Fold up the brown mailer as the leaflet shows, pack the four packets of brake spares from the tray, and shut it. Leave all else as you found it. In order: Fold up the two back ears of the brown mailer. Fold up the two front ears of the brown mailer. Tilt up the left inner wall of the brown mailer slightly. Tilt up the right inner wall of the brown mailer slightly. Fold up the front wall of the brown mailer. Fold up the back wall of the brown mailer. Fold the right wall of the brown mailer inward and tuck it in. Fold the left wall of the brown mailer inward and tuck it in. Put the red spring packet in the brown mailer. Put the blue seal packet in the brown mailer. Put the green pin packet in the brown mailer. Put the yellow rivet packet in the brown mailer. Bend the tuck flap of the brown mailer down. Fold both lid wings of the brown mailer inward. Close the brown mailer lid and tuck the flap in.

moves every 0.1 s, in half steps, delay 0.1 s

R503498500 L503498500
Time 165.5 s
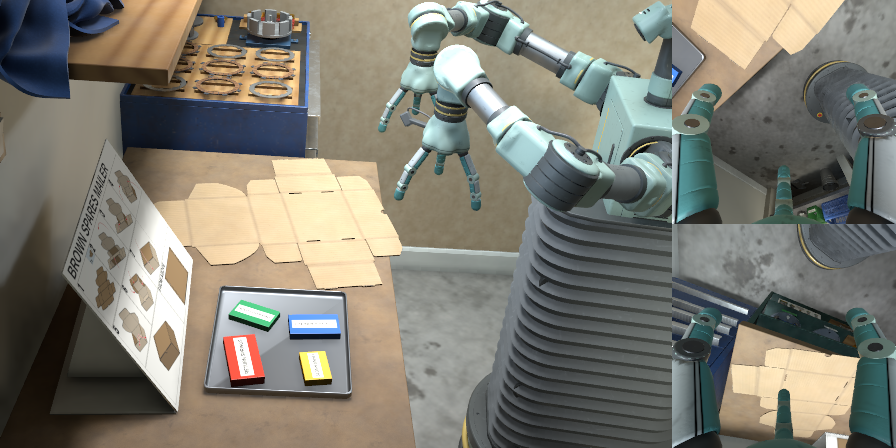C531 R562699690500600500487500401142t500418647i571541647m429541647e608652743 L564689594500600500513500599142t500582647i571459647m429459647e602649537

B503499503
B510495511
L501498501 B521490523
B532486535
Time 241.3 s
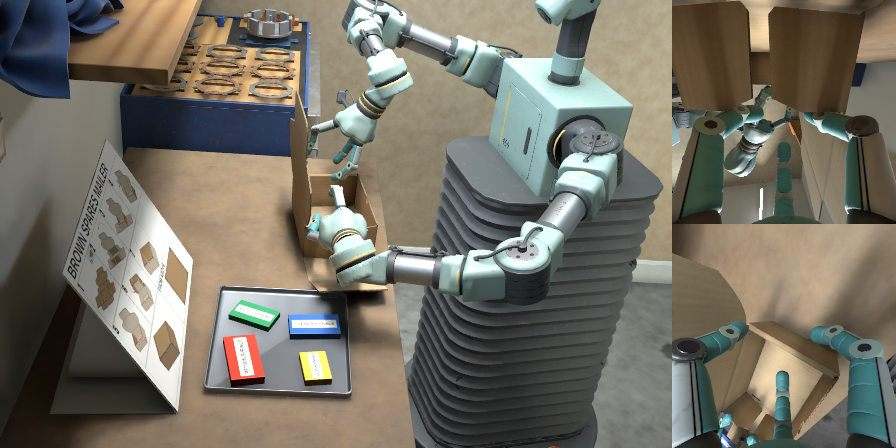C531 R515709655456589509589545487077t500449646i538522646m461521646e531648718 L516711604484514598417551479052t500533646i529482646m470483647e594692533

R507496482477596480500 L506468508t500502501
R506500483477596480500 L508460480492506514500
R504502484477596480500 L510462445479516530500
R500508486476594482500 L509470414466524545500t500499500
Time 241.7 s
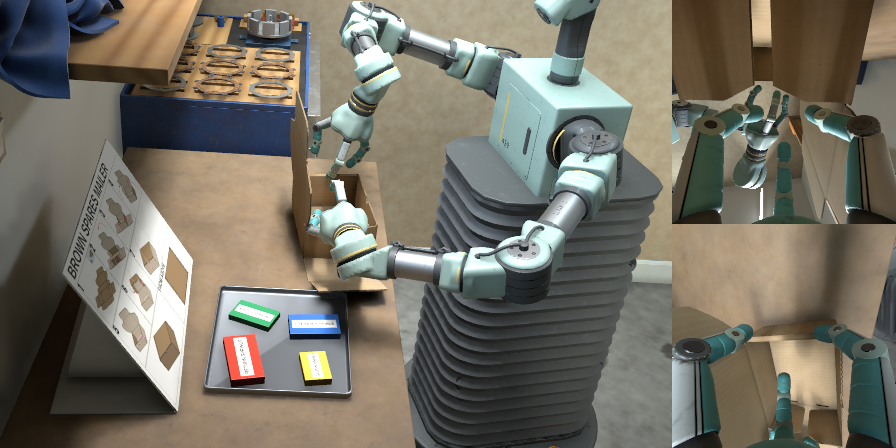C531 R516709652474595516572530438076t500453646i540523646m460523646e530652712 L516707604485515598415549479054t500536647i530483646m470483647e594688532

R494516486476594482500 L512480402461528551500
R490536487476590482500 L516492404459530553500
R487560487479584482500 L523502411459530553500
R490592493484562487500 L529514416459530553500
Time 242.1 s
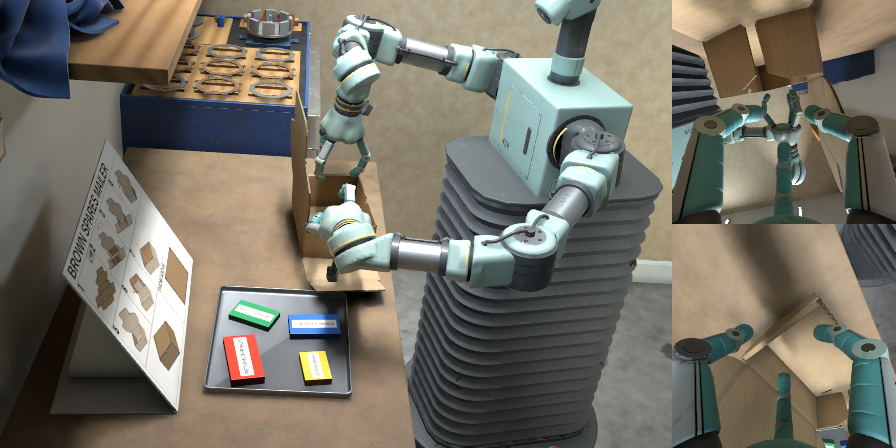C531 R516711649490599513538516409076t500453646i540523646m460523646e528659711 L518705590492530595404523484054t500535647i530483646m470483647e594683531

R493618496 L533524423459530555500
R497612500497514497500 L536532426459530555500
R500588500 L538534428459530555500
R501554501 L539536429459530553500
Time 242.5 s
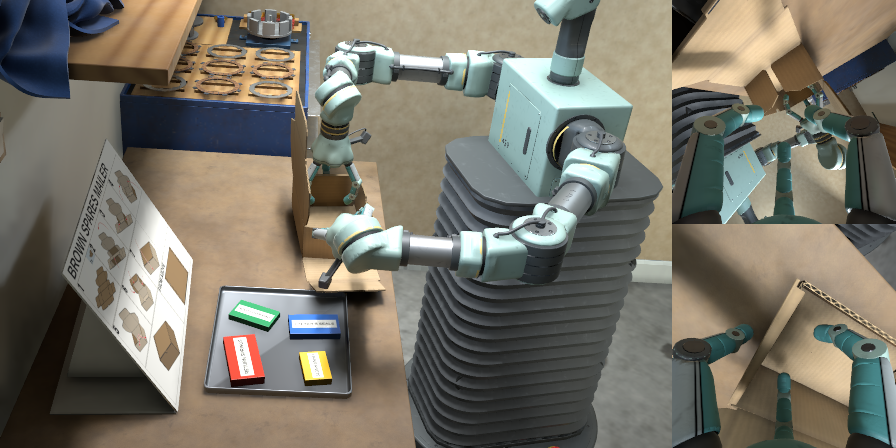C531 R514728648499600509513509401076t500453646i540523646m460523646e527674712 L523709577495549587400492499054t500535647i530483646m470483647e597678529

R503532503 L539534432459530553500
R501520504 L531528449469522540500
Rm500502501 L517516472482514524500
Ri501502502 L504506490
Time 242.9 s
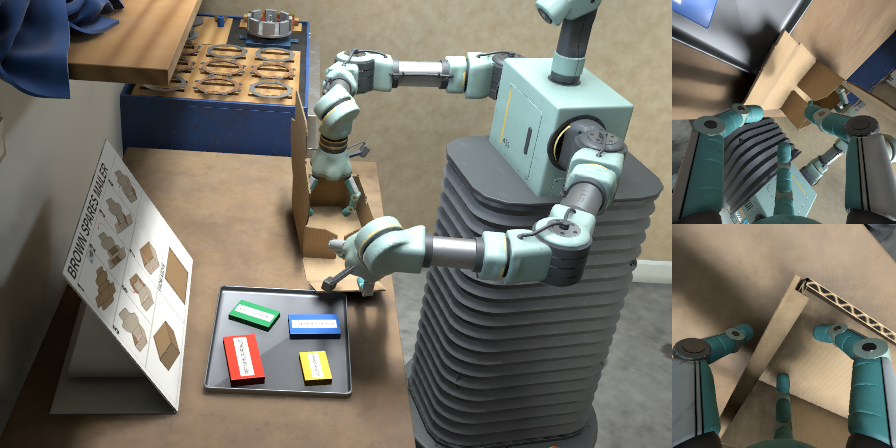C531 R514733647499600507512507401076t500453646i539522645m459522645e527679712 L530716564491566574409464520054t500535647i530483646m470483647e606676525

Rm500502502
Ri501503502m500503502
Ri501503502
Ri501503502m499503502
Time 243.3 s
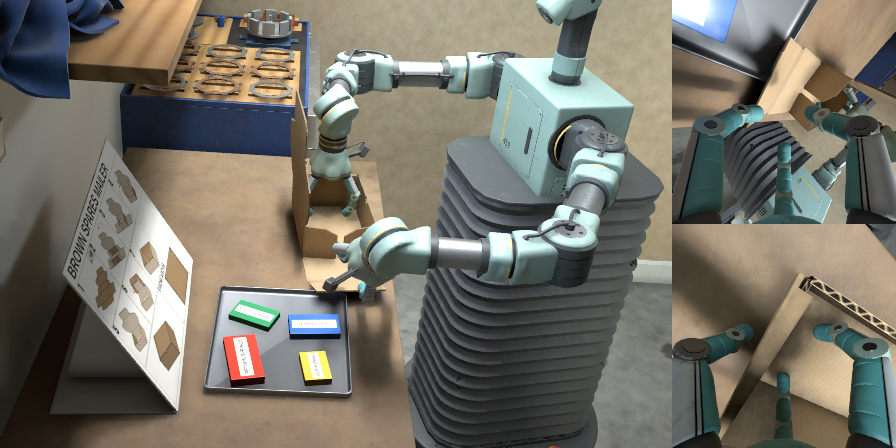C531 R514733647499600506513506401076t500453646i541522646m461522646e527679713 L530716563490567573410463522054t500535647i530483646m470483647e606676525

hold
Ri500503503m498503502 L499496501
Ri500504503m498504502
hold
Ri501504502m498504502
L500498503
Ri501505501m497505501
hold
L500508506500498500500t500507500i506497500m494496500
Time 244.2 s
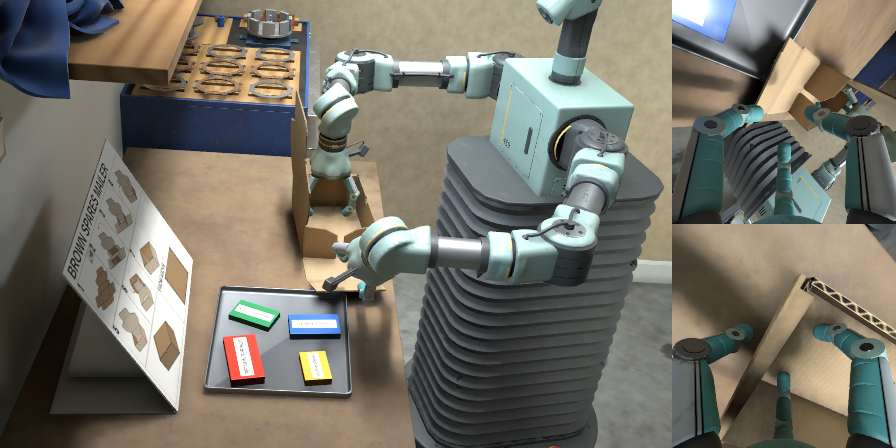C531 R514733647499600506513506401076t500453646i540522647m461522647e527679713 L530716563490567573410463522054t500535647i530483646m470483647e605676525

R503520503m496505501 L500534514t500509500i508495500m492495500e500508500
L499552527501496499500i507496500e499518501
Rm496505501 L496550541e493522504
R503520503 L495526554
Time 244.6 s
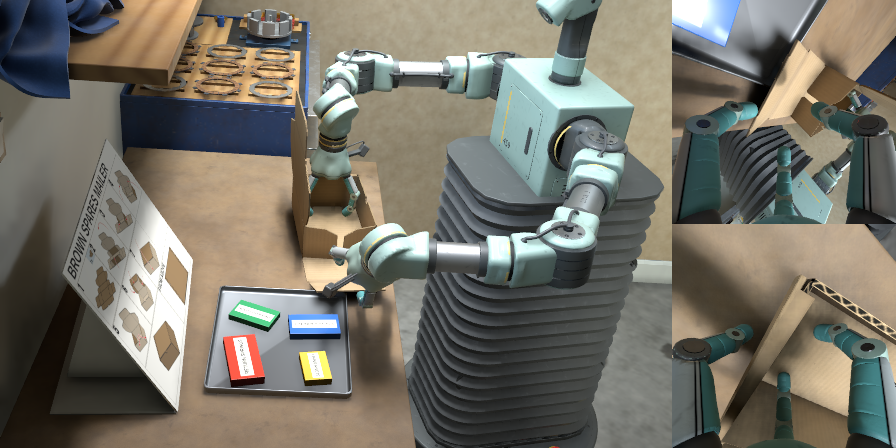C531 R514733647499600506513506401076t500453646i540523646m461523647e527679713 L529721565490567574410463521070t500543647i537479646m463479647e606677525

Ri502505502 L492490565
Rm495506501 L491460569
Ri502506502 L486434565
L482418558
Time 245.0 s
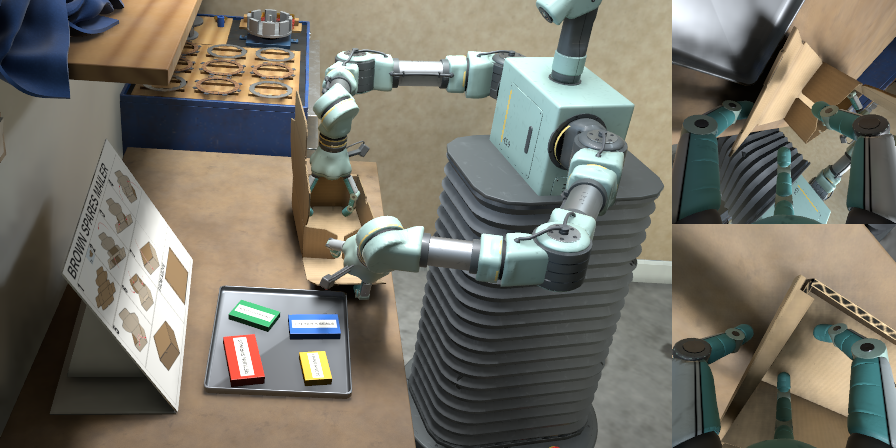C531 R514733647499600506513506401076t500453646i540523647m460523647e527679713 L528720575490567574409463520072t500544647i538478646m462478647e604679525

L479410558
L479410567501500501500
L481414576507500501500
Ri503506501m495506501 L484426585513500501500i498502500
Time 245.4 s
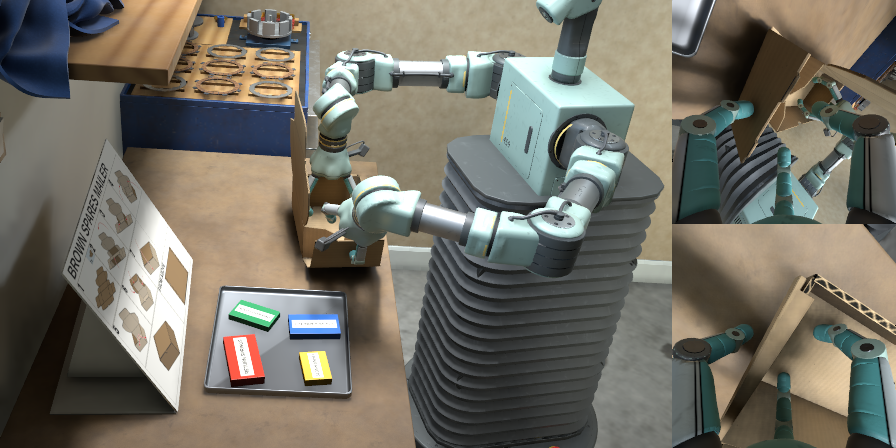C531 R514733647499600506512506401076t500453646i540523647m460523647e527679713 L525707585489567574409463520073t500544647i540476647m462478647e600674527

L486440588520500503500i497503500
L489456591523500503500
Ri503506501 L489472591525500503500i497503500e476516516
L489486591525500503500i497503500
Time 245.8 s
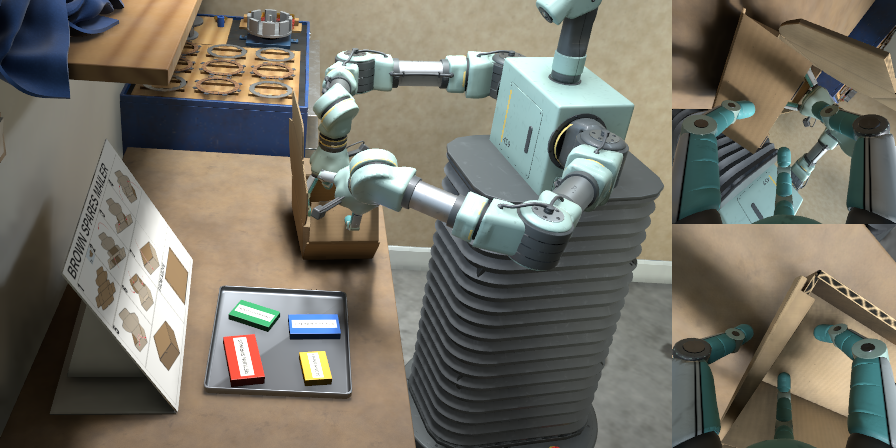C531 R514733647499600506513506401076t500453646i540523646m460523646e527679713 L522697598488559580410460517072t500544647i539478647m462478647e596672530

L489500582524500504500
Rt500500501m494506501 L492512565521500504500
L495520537517500503500
Ri504506502m494506501 L499522507513500501500
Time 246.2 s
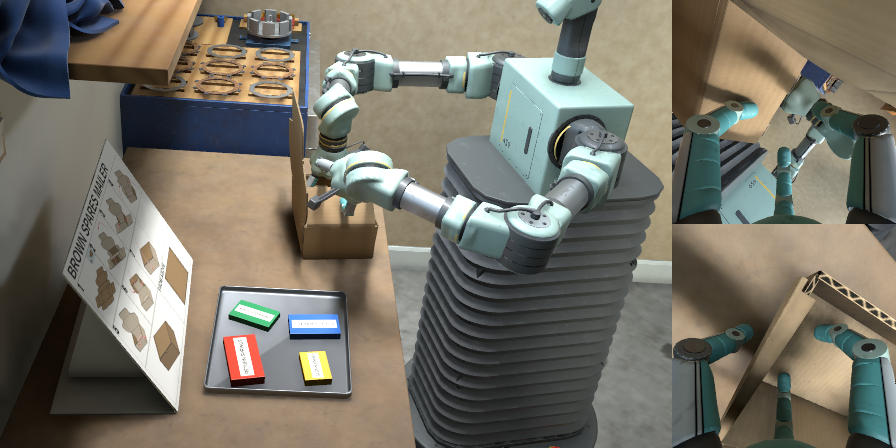C531 R514733648499600506513506401076t500453647i540523646m460523646e527679713 L520697611487548587411456512070t500544647i536480647m462478647e592676532

L504522473i500499500
L507526453i502498500
L508534446503500500500
L507542456500500500500i504497501
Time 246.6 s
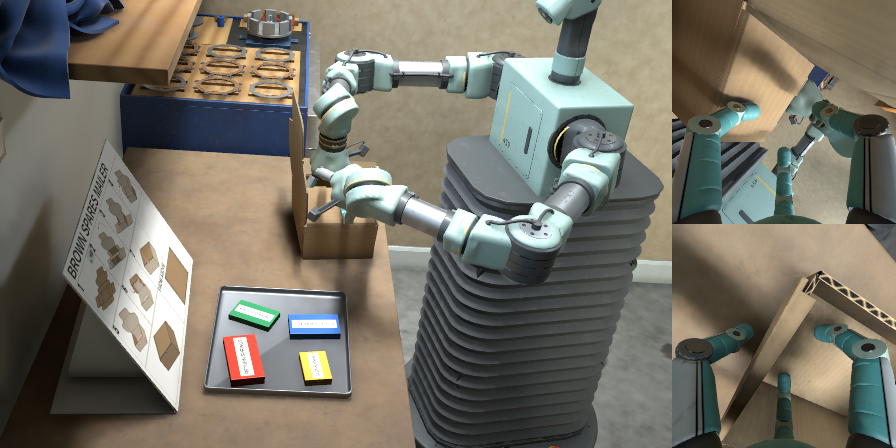C531 R514733648499600506513506401076t500453647i540523646m460523646e527679713 L521701608487545589411455510069t500544647i534480646m462478647e594681531

L504548470496500499500i505497501
L503546489489492497500i506496501
Ri505507502m493507502 L499540504477472494500i508495501
L497532514469452492500i513492502
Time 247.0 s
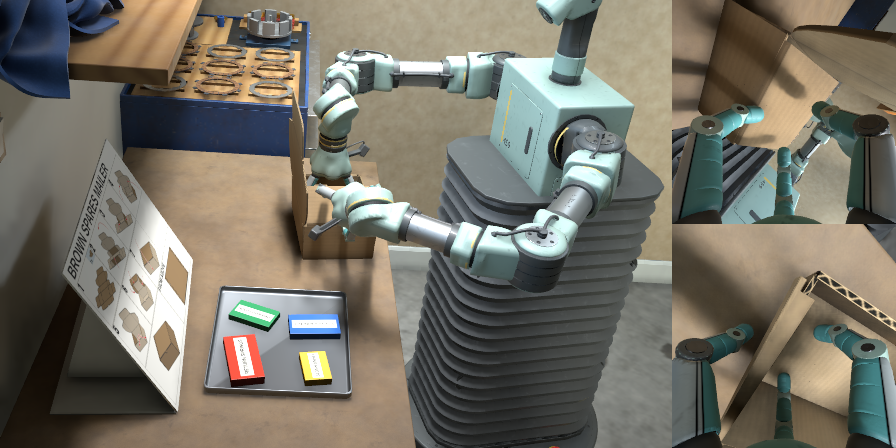C531 R514733647499600506512506401076t500453647i540523646m460523646e527679713 L522707602486547587411456509064t500544647i528484644m462478647e596683530

L494524520463438492500i517490504
Rm493507501 L493524521463434492500i522488505
L492524523465434493500i527486506
Ri506507502 L490528521467436493500i531485506
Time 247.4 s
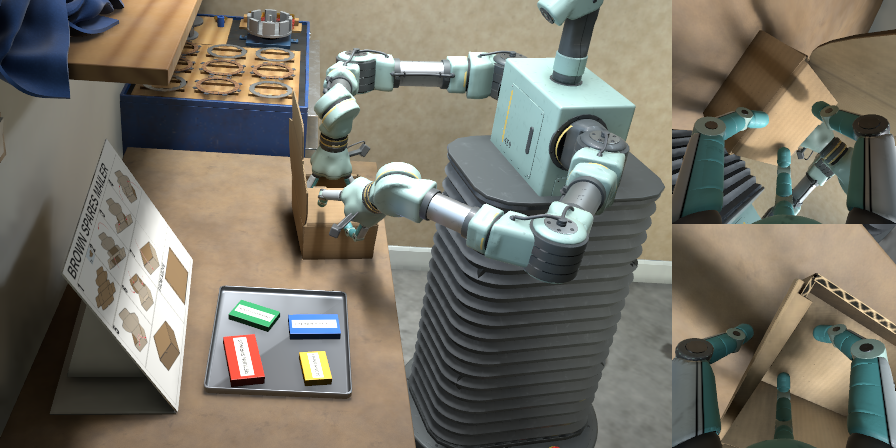C531 R514733647499600507512507401076t500453647i539523647m459523647e527679713 L520710603460566564410460485061t500544647i522485641m462478647e602673527

Ri507508502 L489532523466434495500i535483506
L486536520465432493500i539481506
L482540518463430492500i541479505
Ri508508501m496506501 L479542516465428493500i538478504
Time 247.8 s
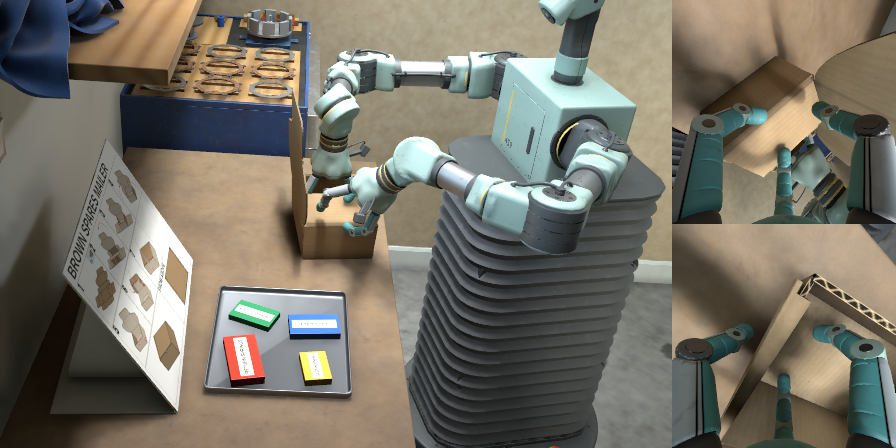C531 R514733647499600506512506401078t500453647i539523647m457525647e527679713 L519714604447578532417459462079t500544647i548474648m461478647e595663532

Ri508508501 L479522510463428497500i500498500
Ri507507501m497503501 L489512503463432497500i482509500
L494504500473450499500i479511500
Ri505506501m498501501 Li487507499m502500499
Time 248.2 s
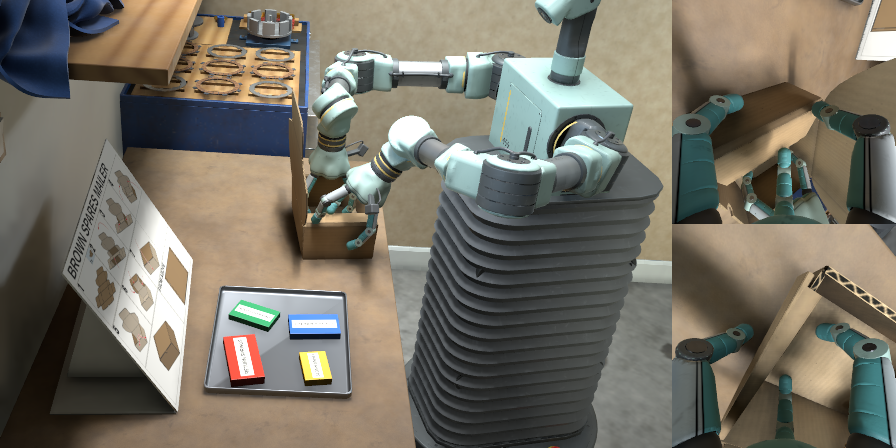C531 R513733648499600506513506401081t500453647i542524647m457527647e527679713 L516718604443582500432453444079t500544647i547473648m461478647e583657541

Rm499500501 L500500497
Ri505506502m500499501 Li495502499
Rm501498501 Li495502499
Ri505507502m502498501 Li494502499m503501500
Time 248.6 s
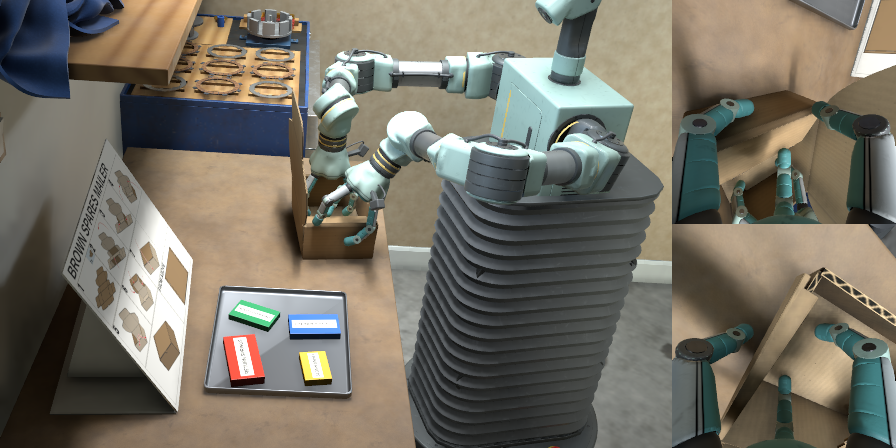C531 R514733647499600506513506401081t500453647i541523646m456527647e527679713 L516718604443582492437450440075t500544647i541477647m461478646e579654547

Ri505507501m503498500
Rm504497500
Rm505497500 L500500500i495501500m504501501
Rm505496501 Li494501500
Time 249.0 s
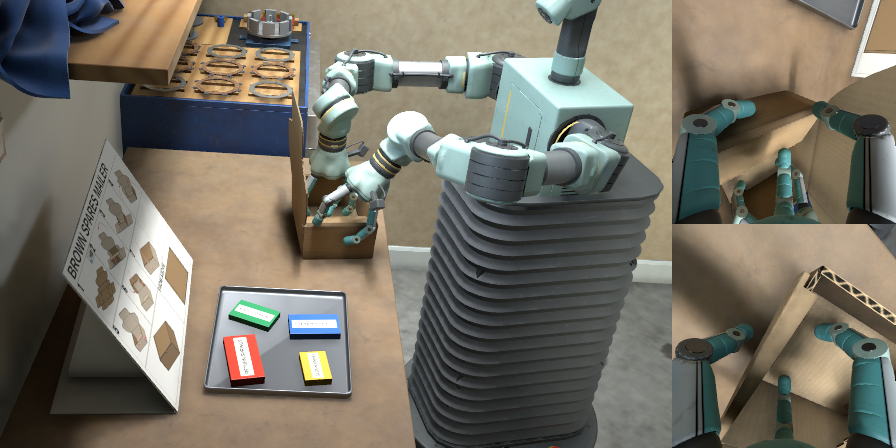C531 R514733647499600506513506401081t500453647i541523646m456526646e527679713 L516718604443582492437450441073t500544647i539478646m461478646e579654547

Ri504507502m506496501
Rm507495501 Li495500500m504501500
Ri503508502 L499500501
Rm508494500 Lm504501499
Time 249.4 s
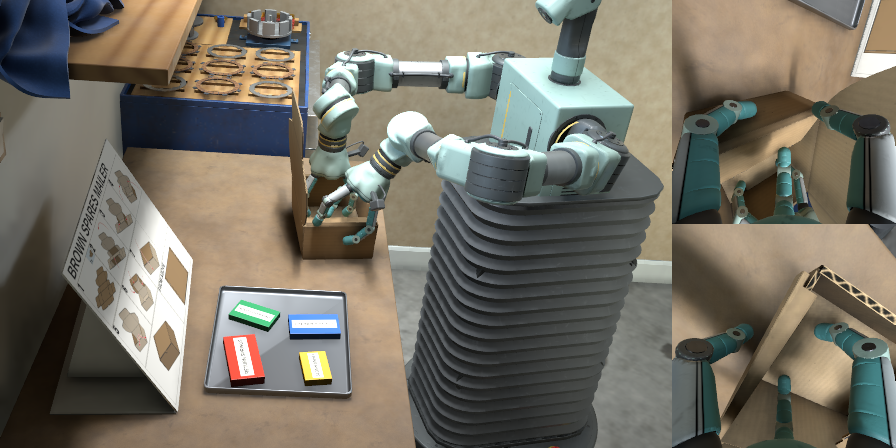C531 R514733647499600506513506401080t500453647i541523646m456526647e527679713 L516718603443582492437450441072t500544647i538479647m462478647e579654546

Rm509494500
Rm509494500 L500502503497502500500
Rm508495500 L501506504494506500500
L500510506492510500500
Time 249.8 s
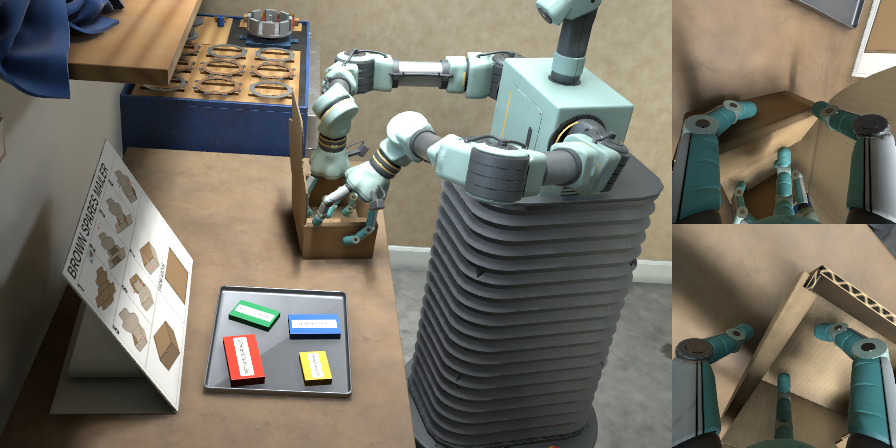C531 R514733647499600506513506401077t500453647i541523647m460523647e527679713 L516718604443582492436450441071t500544647i538479647m463479647e579654547

Ri503509501 L501512507490512499500i496499500e492494511
L501510507491512497500m501499500
Rm503498500 Li497498500m500498500
Rm501499501
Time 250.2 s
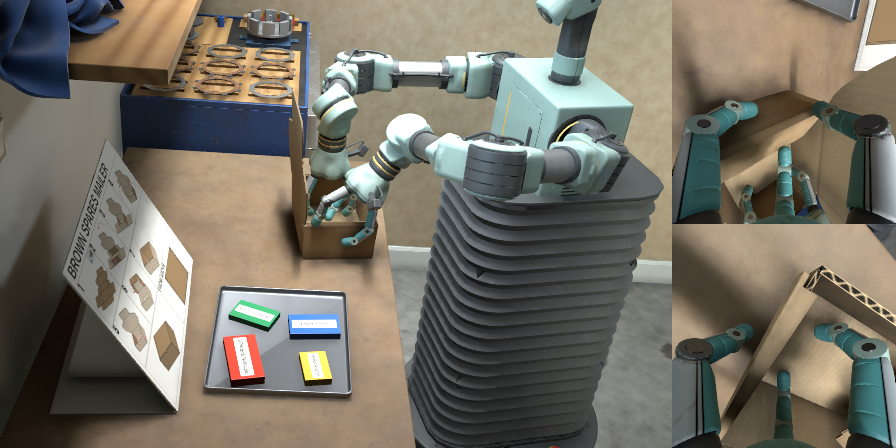C531 R514733647500600506513506401074t500453647i541523646m464521646e527679713 L516720604443582491433448448069t500545647i537479647m464480646e578653548

Ri503509502m500500501 Li498498500m500497500
Rm499501501 Li499497500
Ri503509502m498501501
Rm497502501 L501502501499504499500t500498500m500497501
Rm497503501 L504504493483526497500i499497500
Rm496503501 L510508482463554495500m500498501
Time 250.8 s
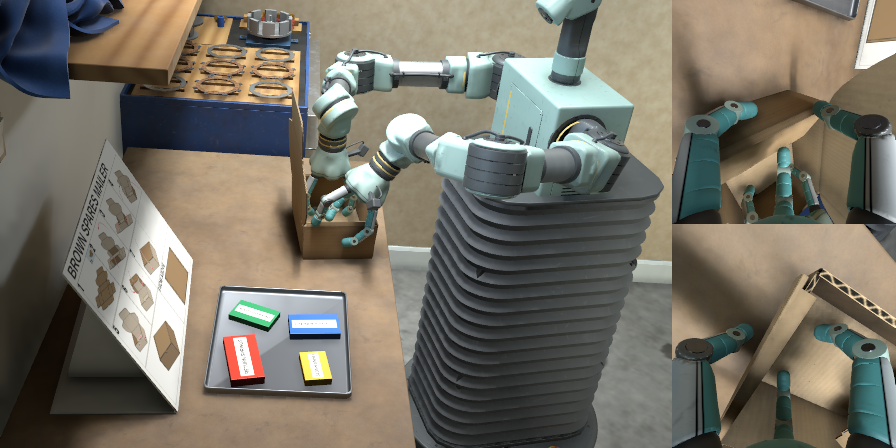C531 R514733647500600506513506401074t500453647i540523646m463521646e527679713 L516720604443582492432448449072t500545647i537479647m462478647e578653548

L511510474449572495500i500498500
Rm495504502 L508510472448574496500t500497500i502501500
Rm494504502 L505508475453566496500m502500499
L503508477460558495500e514474497
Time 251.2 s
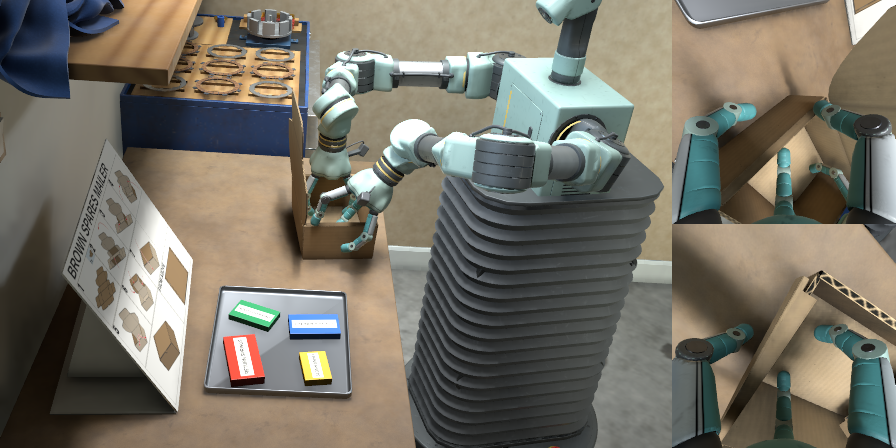C531 R514733648500600506513506401074t500453647i539524646m463521646e527679713 L517721600442581491419441495074t500546647i537477647m460477647e581649546

Ri505508502m493505502 L501506482466548492500m503500499
Rm493505501 L500504483470542490500t500497500i500501500m502499500
Rm492506501 L501504487479530490500t500495499i495504499m506502499
Rm491506501 L503504489486522489500t500491498i490507498m511506498
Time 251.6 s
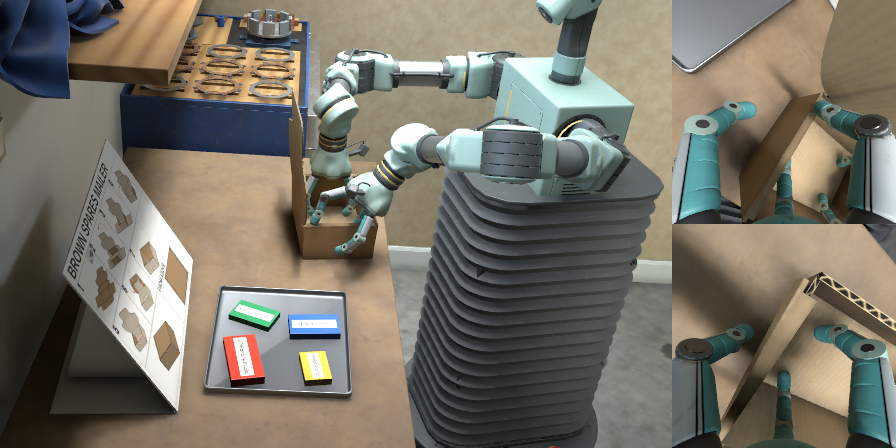C531 R514733648500600506513506401074t500453647i539524647m463521646e527679713 L517721597442581492420444521074t500546647i537478647m459478647e583645546

Lt500488498i486508497m517507497
Ri506507502m490506501 L504508493t500490498i492505498m516505497
Lt500494499i499500500m512501498
Ri506506502m489506501 Lt500496500i505497501m509499499
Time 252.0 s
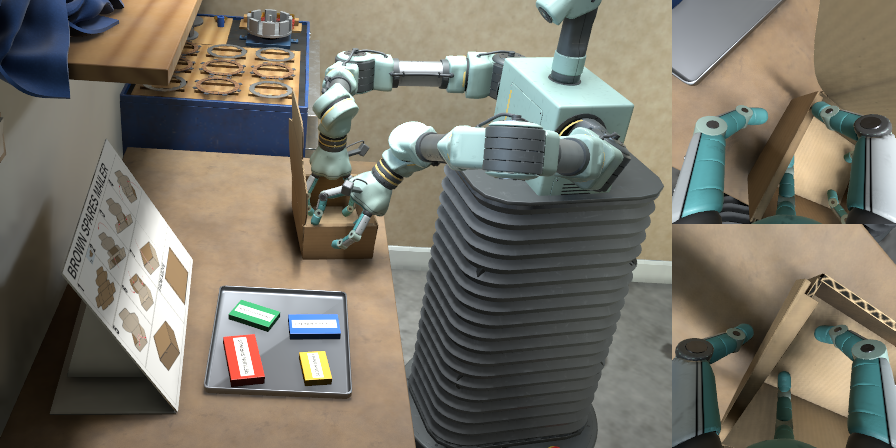C531 R514733648500600506513506401076t500453647i539525647m461523646e527679713 L517720597443582492420447529063t500544646i525486644m459482646e584644546

Ri507506502 Lt500497501i507496502m507497500
Lt500498500i506496501m506497500
Ri507506501 L504510496t500498500i505497501m505496500
Ri507506501
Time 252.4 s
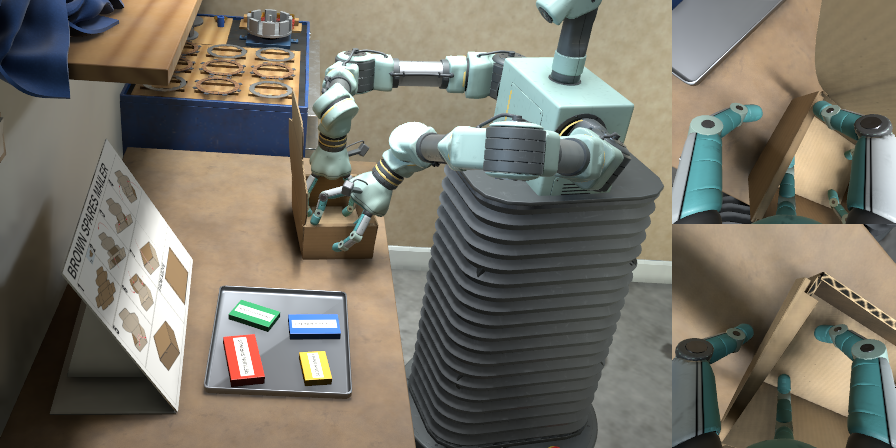C531 R514733648500600506513506401079t500453647i540524647m457525646e527679713 L517720597443582492420447529070t500545646i533481646m457482647e584644546

Ri507506501m495503501 Lt500498500i503498501m504495500
Rm496502501 L504514496i501499500m506496500
Ri506505502 Lt500496500i499501500m507496500
Rm498501502 Lt500494500i496502499m509498499
L506514497i495503499m510498499
Rm499500502 Li497502500
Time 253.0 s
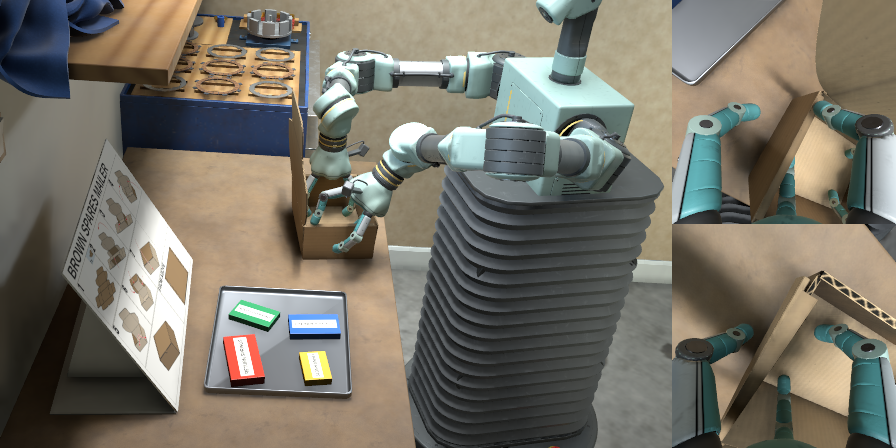C531 R514733648499600506513506401080t500453647i540524647m456525647e527679713 L517720597443582493420447529070t500545646i533481646m458483646e584644546

Rm500500501 Lt500496500i501500500m507496500
Ri507506501m501500501 L504514496i503498500m506495500
R504520501506500500500 Lt500497500i504498500m504495500
Rm502499500 L506516494t500498500
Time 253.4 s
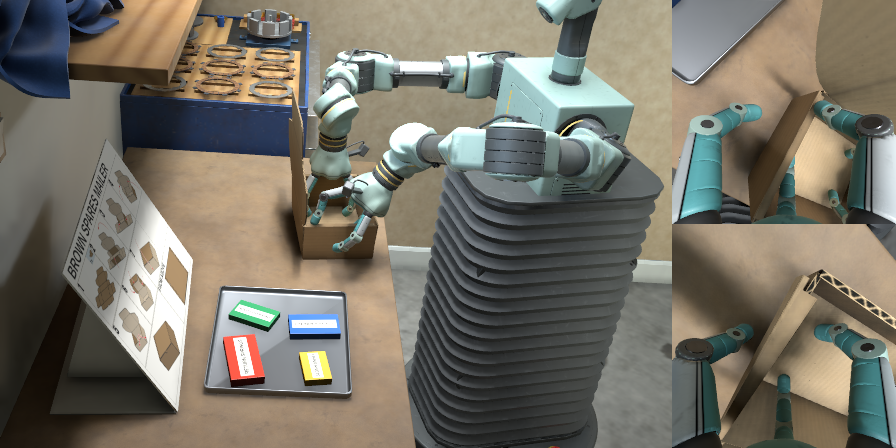C531 R514733647499600506513506401079t500453647i541523647m457525647e527679713 L517721597443582493420447529070t500546646i533481646m458483646e584644546

Ri506506501 L506518494t500497500
Rm502499500 Lt500495500i498501500m507496500
R504520501m503498500 L504518496t500492500i495502500m510497500
Rm504498500
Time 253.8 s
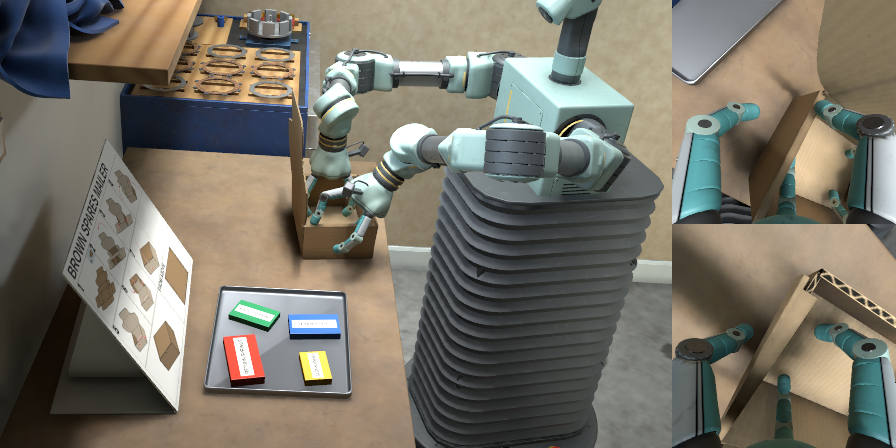C531 R514733647499600506513506401080t500453647i541523646m457525647e527679713 L517721597443582493420447529071t500547646i533481646m458483646e584644546

L504518496
Rm505497501
Lt500494500i501500500m507495500
Ri505506502m506497501 L504518496t500495500i504498500m505494500
L504516499499496493500t500496500m504494500
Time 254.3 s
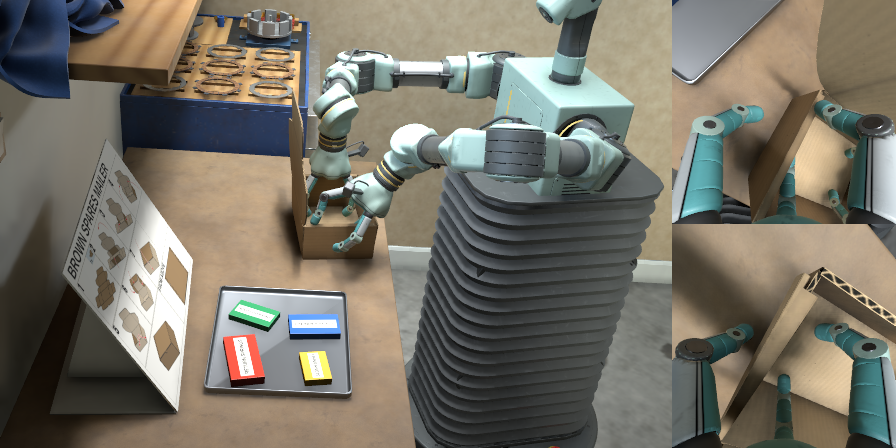C531 R514733647499600506513506401079t500453647i541523646m457525647e527679713 L517721597442581493421446528068t500547646i530482646m459484646e584645546

Rm507496500 L506518500500494492500i504498500m503494500
L506522500501494490500m504494500
L507526499501496490500t500492500i498502500m507496500
Ri504507502m507497500 Li496503500m507498500
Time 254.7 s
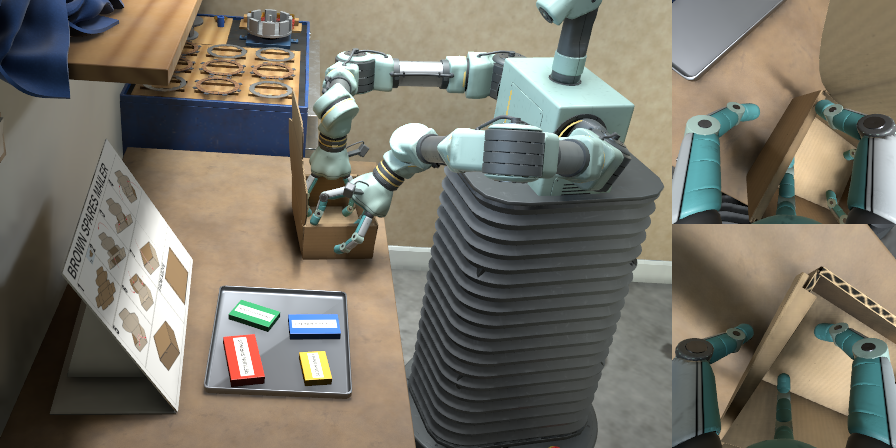C531 R514733647499600506513506401078t500453647i541523646m459524647e527679713 L517721597443582492419447525072t500548646i534480646m459482646e583645546

Rm506497500 Lm508499500
hold
hold
hold
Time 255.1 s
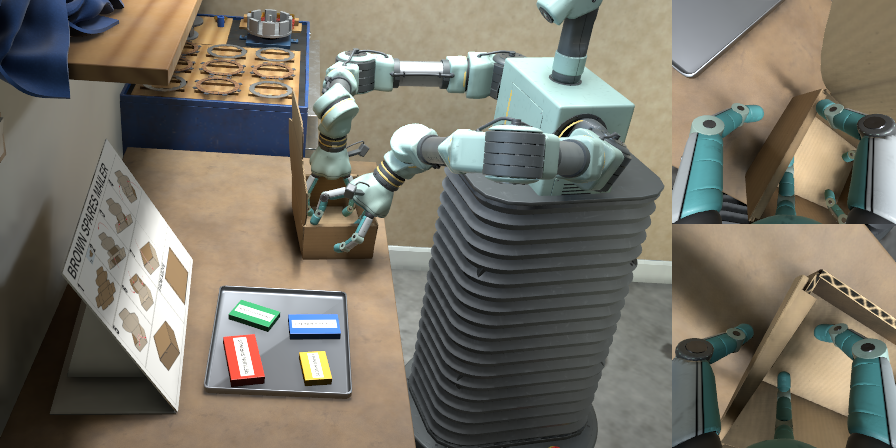C531 R514733647499600506513506401075t500453647i540523647m462522647e527679712 L518721598443582493419446524067t500549646i530483646m462483646e583645546

Rm502499500 L506530494t500491500i502499500m504497500
Rm501499500 L507532490t500492499i503498500m500496500
Rm500499500 Lt500493500i504497501m498496501
Lt500494500m499495501
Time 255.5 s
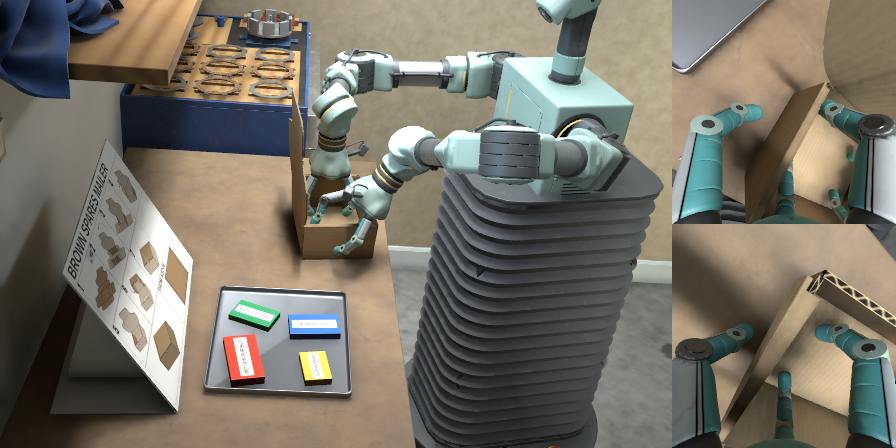C531 R514733648500600506513506401075t500453647i540524647m463523646e527679713 L518724599444583493419448527068t500549646i532482646m464483646e582646546

Rm499499501 L507514487t500492500i500499500m502497500
Lt500487499i495503499m507501499
Rm498499501 Lt500484498i490506497m512503497
Ri505504502 L504512487t500483498m512503498
Rm497498501 L500500492499498499500t500488498i495503498m508502498
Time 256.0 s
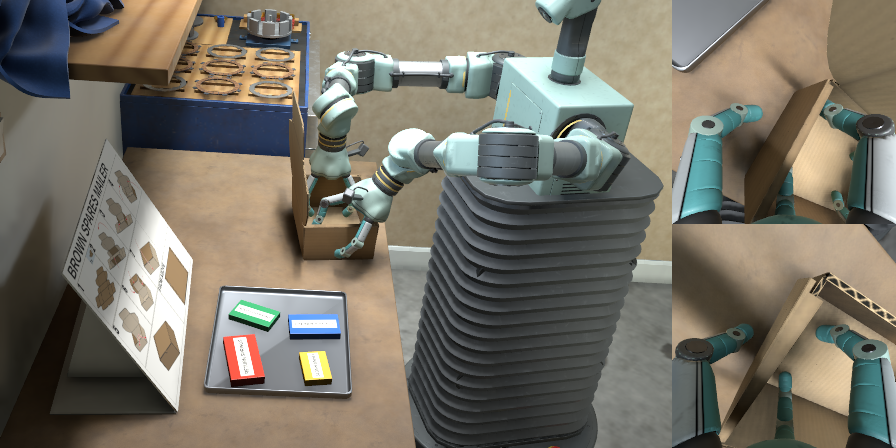C531 R514733647500600506513506401077t500453647i541526647m463524646e527679712 L518725598445583493419448527063t500547647i529483645m465483646e582647546

Ri504501502 L494484497494504503500t500495499i505497501m501498500
Ri504500501m497499501 L494472503496500504500t500502500i513493503m494494501
Ri504499501m497500501 L494466509504488504500t500505501i515492503m492493502
Ri504498501m496500501 L499466516517470506500t500506501m493494501
